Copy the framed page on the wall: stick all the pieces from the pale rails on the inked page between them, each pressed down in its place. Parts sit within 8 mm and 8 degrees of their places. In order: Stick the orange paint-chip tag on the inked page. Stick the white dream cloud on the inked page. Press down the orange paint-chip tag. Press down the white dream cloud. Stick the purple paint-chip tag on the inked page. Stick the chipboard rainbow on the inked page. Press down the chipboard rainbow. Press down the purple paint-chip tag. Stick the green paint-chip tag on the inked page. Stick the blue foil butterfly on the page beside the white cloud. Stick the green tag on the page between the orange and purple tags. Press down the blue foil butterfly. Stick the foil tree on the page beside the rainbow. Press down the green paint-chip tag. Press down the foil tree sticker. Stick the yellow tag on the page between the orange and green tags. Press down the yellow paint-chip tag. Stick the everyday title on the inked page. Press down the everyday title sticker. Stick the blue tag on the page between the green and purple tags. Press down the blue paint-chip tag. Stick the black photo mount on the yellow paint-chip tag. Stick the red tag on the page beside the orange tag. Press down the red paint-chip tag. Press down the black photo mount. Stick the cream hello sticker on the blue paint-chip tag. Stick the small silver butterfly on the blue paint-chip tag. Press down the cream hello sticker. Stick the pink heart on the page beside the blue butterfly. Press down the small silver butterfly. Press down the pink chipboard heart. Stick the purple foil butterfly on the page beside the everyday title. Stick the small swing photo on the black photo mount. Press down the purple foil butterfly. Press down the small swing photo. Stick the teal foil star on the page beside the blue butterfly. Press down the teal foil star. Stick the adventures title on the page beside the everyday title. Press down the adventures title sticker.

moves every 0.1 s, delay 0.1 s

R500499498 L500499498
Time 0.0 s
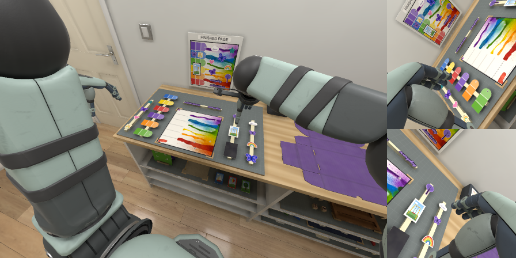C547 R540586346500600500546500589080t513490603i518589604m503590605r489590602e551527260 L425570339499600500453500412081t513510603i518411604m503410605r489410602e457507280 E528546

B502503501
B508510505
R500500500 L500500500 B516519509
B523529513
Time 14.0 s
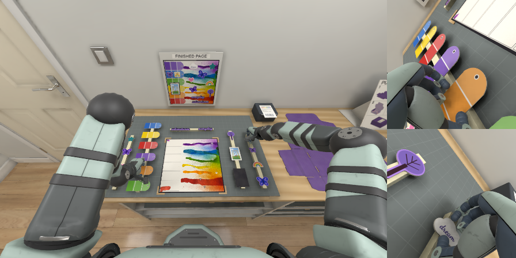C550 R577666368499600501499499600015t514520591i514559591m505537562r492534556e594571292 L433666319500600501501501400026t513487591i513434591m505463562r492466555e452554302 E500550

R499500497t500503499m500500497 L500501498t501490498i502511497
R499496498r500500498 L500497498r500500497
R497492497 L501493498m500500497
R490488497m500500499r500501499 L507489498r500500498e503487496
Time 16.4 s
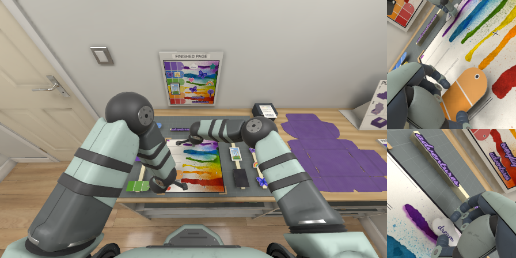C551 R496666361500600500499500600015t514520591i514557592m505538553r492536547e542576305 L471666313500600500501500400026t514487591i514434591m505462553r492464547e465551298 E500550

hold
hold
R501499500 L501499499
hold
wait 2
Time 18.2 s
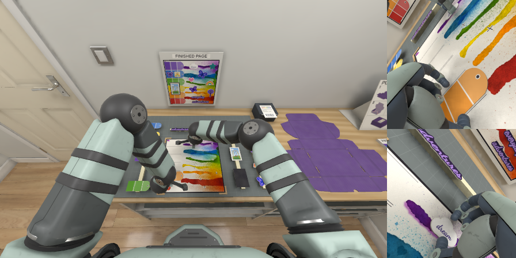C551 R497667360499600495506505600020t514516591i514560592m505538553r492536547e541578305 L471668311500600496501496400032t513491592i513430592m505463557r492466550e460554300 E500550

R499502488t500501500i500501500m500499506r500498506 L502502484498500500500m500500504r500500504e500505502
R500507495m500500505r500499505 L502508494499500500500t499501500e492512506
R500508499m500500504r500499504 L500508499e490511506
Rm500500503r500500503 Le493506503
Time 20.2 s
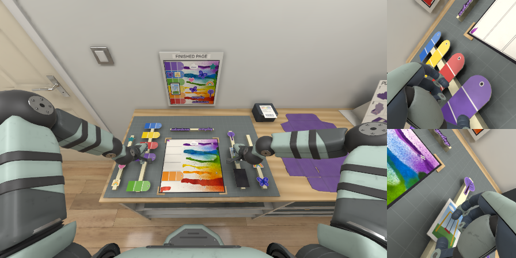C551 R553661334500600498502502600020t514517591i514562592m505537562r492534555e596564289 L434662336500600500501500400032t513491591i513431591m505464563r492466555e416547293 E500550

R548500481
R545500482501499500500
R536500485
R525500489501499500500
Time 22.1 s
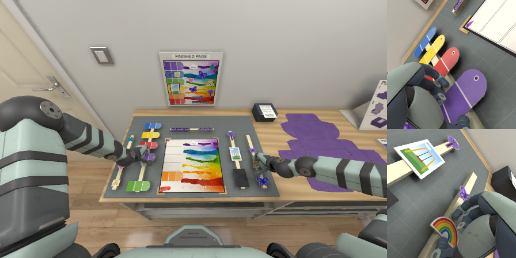C551 R578666326500600500499500600019t514517591i514562591m505537562r492534555e617569264 L433667337500600500500500400032t512491591i513431591m505464563r492466555e415552295 E500550

hold
Rt500499499
Rt500502500i500498500 Lt501498500i500502500
R500501498t500505500i500495500 L499502499t501495500i501505500
Rt501509500i501492500
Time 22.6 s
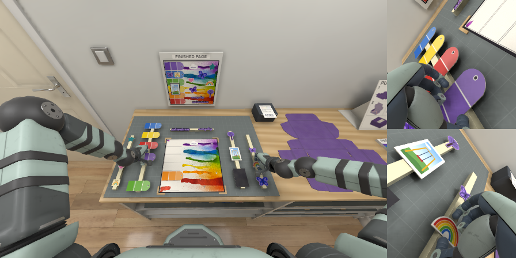C550 R578666327499600501499499600019t514517590i514562591m505537562r492534555e616569265 L433667337500600500500500400031t513491591i513431591m505464563r492466555e415552296 E500550

Rt500505500i500496500 Lt501494499i501505500
Rt500501499i500498499m500500499r500500499 Li499500500
Rm500500498r500500498 Lt500498500
Rt500502499i500496499m500500497 Lt500497500i500504500m500500499
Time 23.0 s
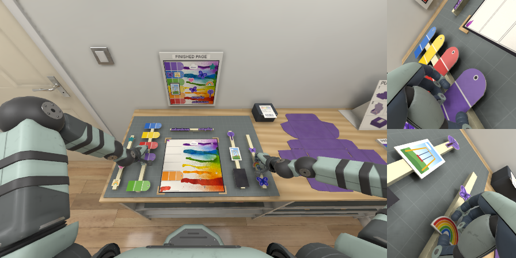C550 R578666326499600501499499600014t514521591i514559591m505537562r492534555e617569264 L433667337500600500500500400026t513487590i513434591m505464563r492466555e415552296 E500550

Rr500500498 Lt500493499i501508498m500500497r500500498
Rt500503499m500500498 Lt501490498i502511497
Rr500501498 Lm500500497r500500497
Lm500500497
Lr500500498
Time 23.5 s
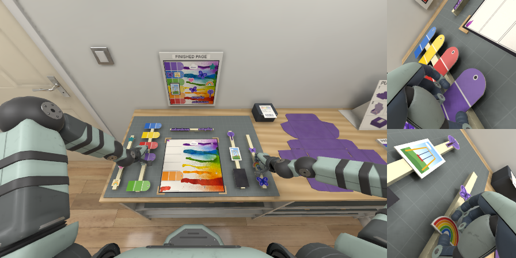C550 R578666326499600501499499600014t514521590i514559591m505537558r492534552e616569264 L433667337500600500500500400025t513487591i514434591m505464560r492466553e415552296 E500550

Lm500500497r500500498
hold
R499500498 Lm500500497r500500498
R499496498 L500497499
R498492499 L501493500m500499498r500499498e498496497
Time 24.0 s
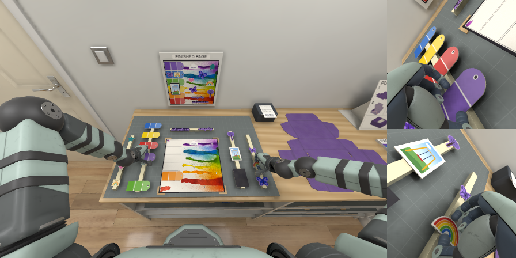C550 R578666326499600501499499600014t514521590i514559591m505537558r492535551e616569264 L433667337500600500500500400025t513487591i514434591m505464555r492466550e415552296 E500550

R491488501t501504499i501495499 L507489504
R481487502i501494498m500500499r500500499 L515488509
R466490505t500506499m500500498e481492532 L528491518m500499499r500499499
R452496508t500507498i501493498r500500499e470492545 L539496526
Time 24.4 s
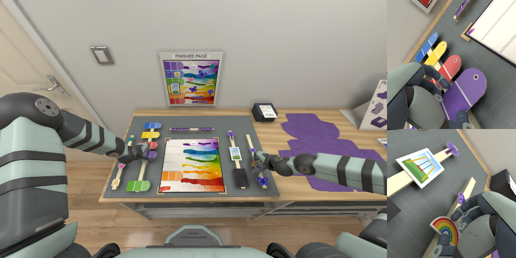C550 R574662327499600500499500600014t514521590i514559592m505537558r492535551e615567266 L437663339500600500500500400026t514487591i514434591m505463553r492465548e417549295 E500550

R447499509e460494551 L544500529
R447499509t500508497i501492497m500501498r500501498e456496547 L544501529
R446498508t501509496i502491496e451499544 L543503527
R447499507500501500500e449501538 L541506525
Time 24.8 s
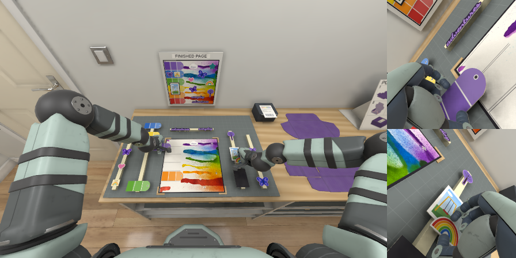C551 R552661330500600500499500600014t514521591i514558592m505537556r492535550e600564285 L455662351500600500500500400026t514487591i514434591m505462553r492464547e432552300 E500550

R448503507t501511496i502490496m500500498r500500499e447508534 L532509520
R449508508 L522508513500499500500
R459509506 L510505506
R473508503 L503501501
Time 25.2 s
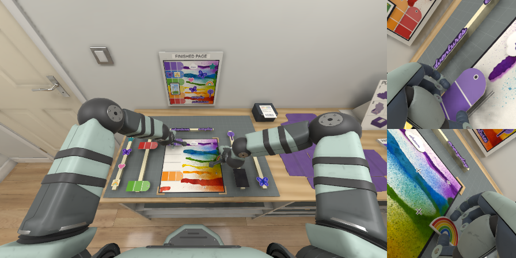C551 R529663334500600500499500600014t514521591i515558592m505538553r492536548e577566299 L470666360500600499501499400026t514487591i514434591m505462553r492464547e444560303 E500550

R487504500
Rr500501499
hold
hold
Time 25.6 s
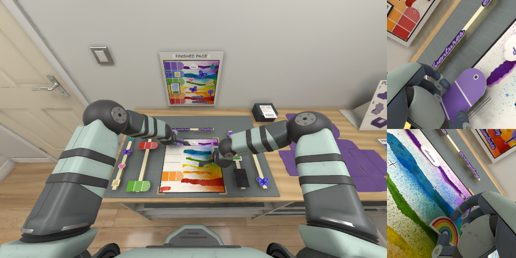C551 R522665335500600500500500600014t514521591i515558592m505537553r492536548e570568302 L471666361500600500501500400026t514487591i514434591m505462553r492464547e446560304 E500550

hold
hold
R500500500 L499499499
L499499499
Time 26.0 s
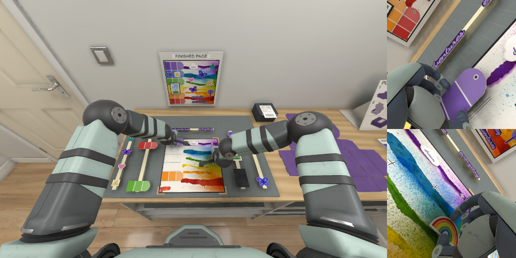C551 R522665335500600500499500600014t514521591i515558592m505537553r492537547e570568302 L471666361500600500501500400026t514487591i514434591m505462553r492464547e445560304 E500550

hold
R500499499
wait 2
R500505498500502500500 L500504500
R500510497500504499500 L500508500500501500500
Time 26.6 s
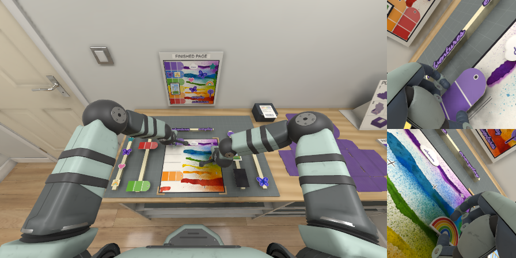C551 R522666335499600500500500600014t514521591i515558592m505537553r492537547e570568302 L470666361500600500501500400026t514487591i514434591m505462553r492464547e445560304 E500550

R500510498500503499500 L500509500
R500507499t501508498i501492497 L500507500t499493498i501509498
Rt500503499i500497499 Lt499498500i500503500
Rt500499500i500501500 L500499498t500501500i500499500
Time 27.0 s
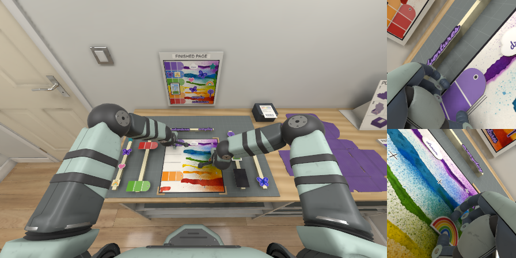C551 R522670335500600500503500600014t514521591i515558592m505537553r492537547e568572303 L471670362500600500500500400026t514487591i514434591m505462553r492464547e446564304 E500550

hold
R500500499t500498500i500501500 L499498499t500501500i500498500
R500496498497500500500i500502501 L500495498499500500500t500503500i500497500m500501502r500501502
R499492496495500500500t500496500i500504501 L500492494497500500500t499504501i499496501m500501504r500501504
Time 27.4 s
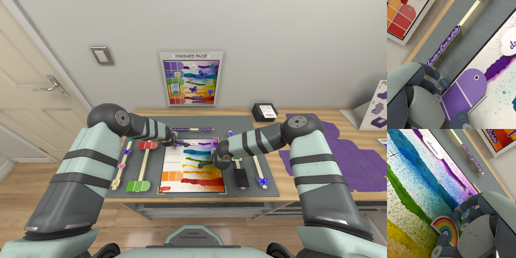C551 R522670335500600499503501600015t514520591i515559591m505537553r492537547e568572303 L470670361500600499500499400028t513488591i514433591m505462553r492464547e446564304 E500550

R498492490494501501500i499503500m500500502r500499502 L500492486495500500500m500500505r500501505
R498495485494501501500m500500505r500498505 L500495479495500500500m500500505r500501505
R499502489496500500500r500498506 L500502484m500500505r500501504
R499507496m500500505r500499505 L500508494m500501504
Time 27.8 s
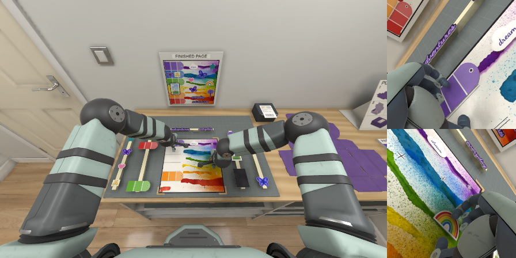C551 R522667330499600491504509599020t514517591i514563592m505537556r492535550e569569303 L471668355500600493500493400033t513491592i513429592m505463559r492466553e445559303 E500550

R500507499m500500504r500499503 L500508499
Rm500499504r500500502
R499497498502500500500r500500501 L500497499501500500500
R500490497505500500500t499498500i499503502e504498498 L499490497503500500500t500501501i500497503
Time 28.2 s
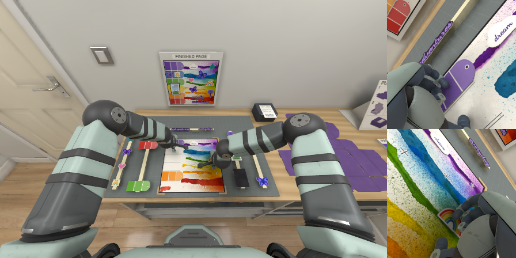C550 R522669330499600491504509599020t514516591i514562591m505537562r492534555e568570303 L471669355500600494500494400032t513491592i513431592m505464562r492467555e445561304 E500550

R506485496i499503501 L495484492t500504504i500495505
R515484492502499500500r500500501 L489482484i500497504
R527486485502499500500t500499500 L481483472
R537489481 L473485462m500500501
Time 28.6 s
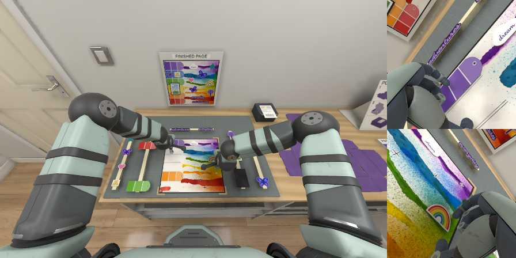C551 R527663328499600496503504600023t513515591i513565592m505536562r492534555e572567301 L467663350500600496500496400038t513495596i513426597m505464562r492467555e442555302 E500550

R541493479501499500500 L469491458
R544497478 L467497456
R544500478501499500500e555505462 L466500455e467494490
R544500478e556509452 L467500456e464496489
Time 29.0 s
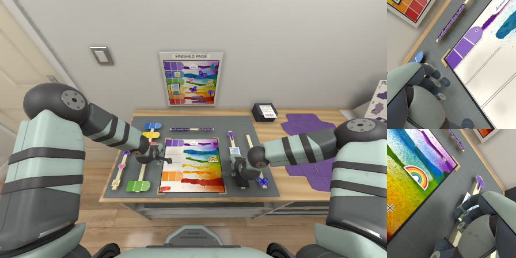C551 R545661319500600497502503600023t514514591i513565592m505536562r492534556e592564292 L453660332500600496500496400038t513495596i513426597m505464563r492467555e431546298 E500550

R544500478500499499500e553511442 L467500456
R543499478501499499500 L467499455
R544500478501499500500 L466500455499500500500
R542500479501498500500 L467500458
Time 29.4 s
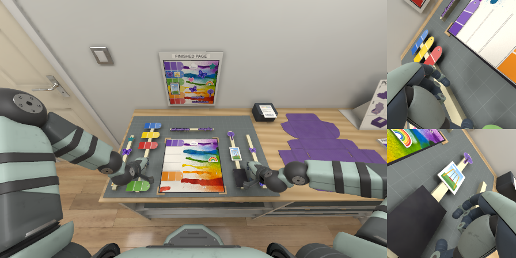C551 R564661310500600498501502600023t514514591i513565592m505536562r492534556e615569267 L439660313500600496500496400038t513495596i513426597m505464563r492467555e414545292 E500550

R533500483 L474502466
R522500487501499500500 L482504477
R512500494 L490504490
hold
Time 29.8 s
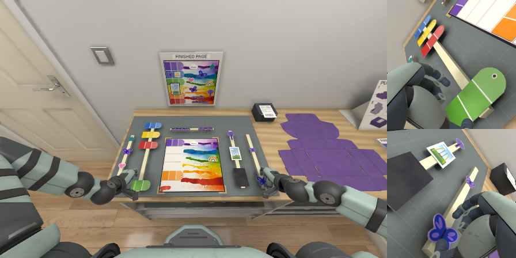C550 R578661305499600500499500600023t514514591i513565592m505536562r492534556e624581236 L429661301500600495501495400038t513495596i513426597m505464563r492467555e394550280 E500550

hold
hold
L500499498
hold
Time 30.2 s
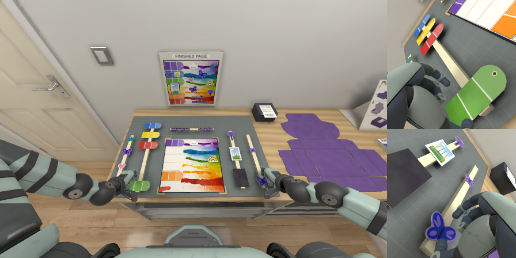C551 R578661304500600500499500600023t514514591i513565592m505536562r492534556e624582233 L429661300500600495500495400038t513495596i513426597m505464563r492467555e392550278 E500550

R499499498 L500499498
R499499498 L500499498
hold
hold
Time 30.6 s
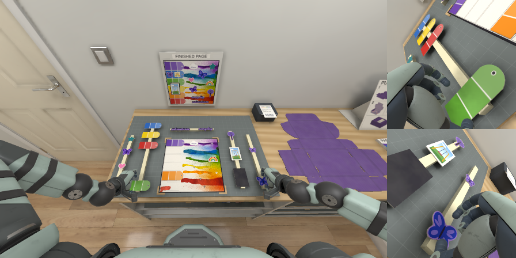C550 R578661304500600500499500600023t514514591i513565592m505536562r492534556e624582233 L429661300500600495500495400038t513495596i513426597m505464563r492467555e392550278 E500550

L499506498
L499513497
L499515498
L499513500
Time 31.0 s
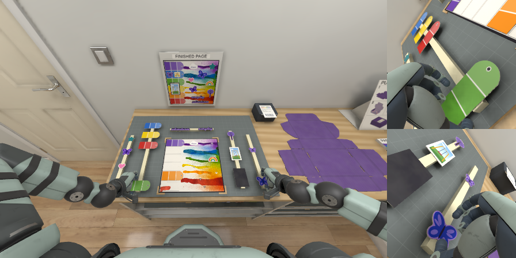C550 R578661304500600500499500600023t514514591i513565592m505536562r492534556e624582233 L429665299500600495500495400038t513495596i513426597m505464563r492467555e391554279 E500550

L499508501
L500502503
L500499505
L500499507
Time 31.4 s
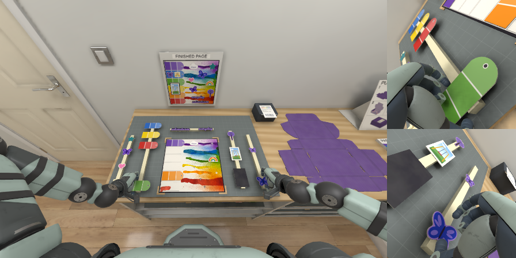C550 R578661304500600500499500600023t514514591i513565592m505536562r492534556e624582233 L429668300500600495500495400038t513495596i513426597m505464563r492467555e391558280 E500550

L500500507
L500499505
L500498504
L499497500t500498498i500502498
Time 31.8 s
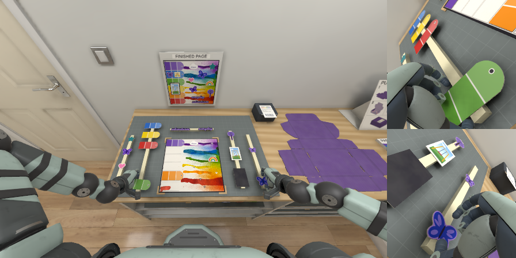C550 R578661304500600500499500600023t514514591i513565592m505536562r492534556e624582233 L429667303500600495500495400039t513496596i513426597m505464563r492467555e393556282 E500550

L499491497503500500500t500497500i500503500m500500499
R500499498 L501487494505501500500t500494500i500506500m500500498r500499499
L509493494504507500500t500498497i500502497m500499500r500500501
L516502495502512500500t500499499i500499500m500500501r500500501
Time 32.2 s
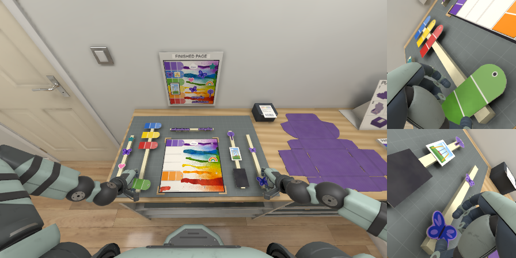C550 R578661304500600500499500600023t514514591i513565592m505536562r492534556e624583233 L430664302500600499499499400032t513492596i513430596m505464561r492466554e390555279 E500550

L513508497501509500500t500497500i500503499m500500499r500500499
L504509499t500500498i500500497m500500501r499500500
L500505499500501499500t500500499i500500499m501500500
L499504499t501495499i501504498m500500499r500500499
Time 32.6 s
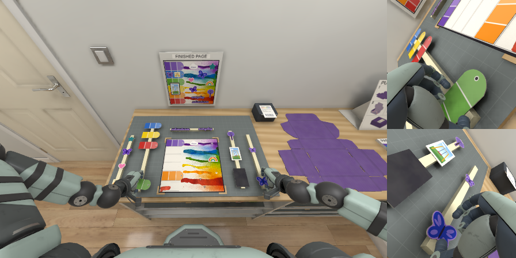C550 R578661304500600500499500600023t514514591i513565592m505536562r492534556e624582233 L434666301499600500488500401031t512491592i513431593m505463562r491466555e388561278 E500550

Lt501490499i501509498m500500497r500500497
Lt501489499i501510497
Lt502489497i501508496m500500497r500500498
Li501508497m500500497r500500498
Lt502488497i501510497r500500498
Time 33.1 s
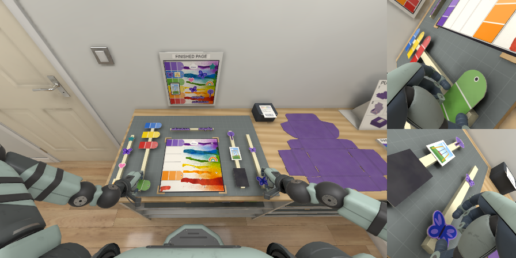C550 R578661304500600500499500600023t514514591i513565592m505536562r492534556e624582233 L434667301500600500487500401026t512488591i513436592m505463559r491466552e388561279 E500550

Lm500500497r500500498
Lr500499498
Li502511497m500500498r500499498
Lm500500498r500499498
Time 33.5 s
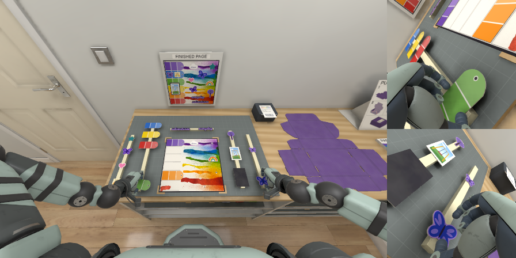C550 R578661305500600500499500600023t514514591i513565592m505536562r492534556e624582234 L434667301500600500487500401026t512487591i513435592m505463555r491466549e388561279 E500550

hold
L500502501
L500500501m500499499r500499499
L500495501
L503491504500499500500
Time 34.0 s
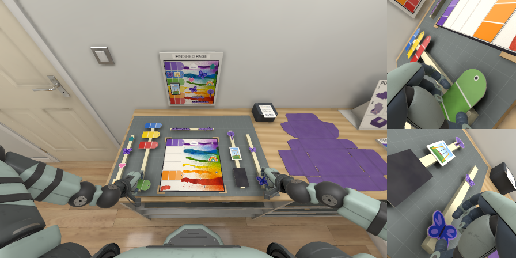C550 R578661305500600500499500600023t514514591i513565592m505536562r492534556e624582234 L434666302500600500487500401025t513486591i514436591m505463553r491464547e388561279 E500550

L508489507500498500500t501492498i500507498
L517490514500497500500t501494499i500505499
L522494519500497500500t500505502i499495503m500501507r500502506e545482533
L515498513e529491520
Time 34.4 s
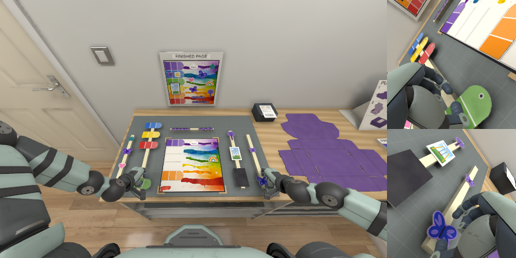C550 R578661304500600500499500600023t514514591i513565592m505536562r492534556e624583233 L439662307500600500490500400006t514474588i515448588m505462553r491464547e396555284 E500550

Lr500501505
Lm500500504r500500504
R498498498 Li500499500
R500503499 L494500495500501500500t500504500i500496500
